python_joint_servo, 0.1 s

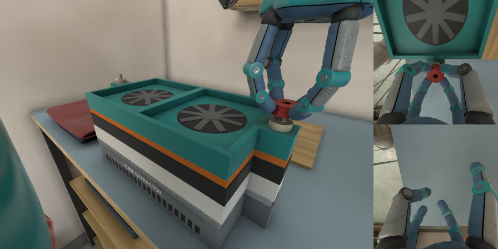R joints 87 44 -59 110 98 -101 121, 398 -115 229, 0 0 -100, 80 -61 0, 20, tips 0 -20 123, 75 0 122, 0 14 124, -32 0 123. L joints 95 51 -78 124 -79 83 144, 339 122 181, -1 0 -100, 62 78 -1, 23, tips 0 18 123, 19 0 123, 0 -19 123, -18 0 123. Torso joints 422. Base. Head 47 27. Camera 139 67 244, 61 65 -45, 73 -68 0
right.servo_j([1.513, 0.775, -1.029, 1.915, 1.703, -1.768, 2.115])
right.gripper.move(0.020)
right.move_thumb(0.000, -0.020, 0.123)
right.move_index(0.075, 0.000, 0.122)
right.move_middle(0.000, 0.014, 0.124)
right.move_ring(-0.032, 0.000, 0.123)
left.servo_j([1.665, 0.891, -1.359, 2.169, -1.385, 1.441, 2.506])
left.gripper.move(0.023)
left.move_thumb(0.000, 0.018, 0.123)
left.move_index(0.019, 0.000, 0.123)
left.move_middle(0.000, -0.019, 0.123)
left.move_ring(-0.018, 0.000, 0.123)
torso.move(0.422)
base.move(0.000, 0.000, 0.000)
head.move(0.820, 0.470)

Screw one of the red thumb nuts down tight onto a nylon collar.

right.gripper.move(0.021)
right.move_middle(0.000, 0.014, 0.123)
left.servo_j([1.661, 0.889, -1.363, 2.168, -1.392, 1.439, 2.506])
left.gripper.move(0.009)
left.move_thumb(0.000, 0.009, 0.119)
left.move_index(0.009, -0.001, 0.119)
left.move_middle(0.002, -0.005, 0.117)
left.move_ring(-0.006, -0.001, 0.117)
base.move(0.000, 0.000, 0.001)
head.move(0.817, 0.471)
